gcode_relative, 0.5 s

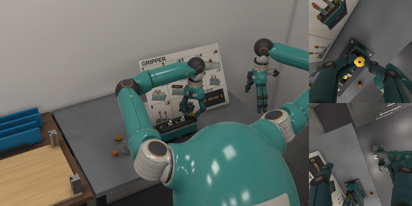R 336 -313 188, -1 0 -100, -98 18 1, 126, tips 0 -75 146, 12 74 147, -12 74 147. L 444 -86 100, 0 0 -100, -77 -64 0, 16, tips 0 17 145, 12 -17 146, -12 -16 146. Base. Camera -696 543 1060, 76 -30 -57, -37 -93 0

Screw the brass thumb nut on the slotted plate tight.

T2 G91 G1 X0.0 Y0.7 Z-1.0 A0.1 B0.2 C-63.6 S1.3
